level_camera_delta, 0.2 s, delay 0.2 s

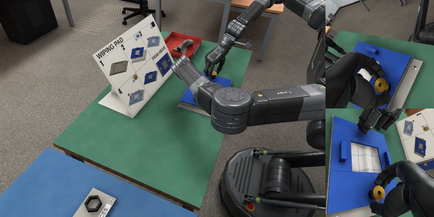R 255 672 913, 0 100 0, -85 0 -53, 32, tips 14 23 124, 24 70 125, 6 70 125, -10 41 63, -22 40 57. L 172 672 728, 0 100 0, -85 0 -53, 32, tips 15 -23 124, 23 -69 125, 6 -69 125, -10 -41 63, -22 -40 57. Base. Camera 720, 0 71 71, 100 0 0

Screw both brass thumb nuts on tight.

R500499500500497500499t500500500i500500500m500500500r500499503l501500503 L499499500501497500499t500499500i500500500m500500500r500501503l500501503 B500500500
